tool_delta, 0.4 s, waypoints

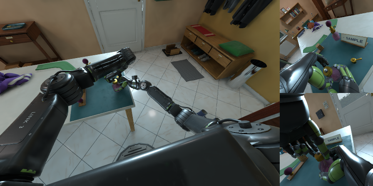R -173 527 437, -88 40 -26, -31 -7 95, 45, tips 16 15 124, 22 74 125, 5 76 125, -12 76 122, -28 71 109. L -165 473 439, -1 100 2, 100 1 -4, 44, tips 15 -17 124, 24 -76 126, 6 -76 125, -10 -41 66, -22 -39 59. Base. Camera 568, 0 81 58, 100 0 0

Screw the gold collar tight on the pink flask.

R497500501499499501485t502543486i498476493m501485496r499495499l500500500 L500500501500500501489t500493500i500509500m500508500r500500500l500500500 B500500500
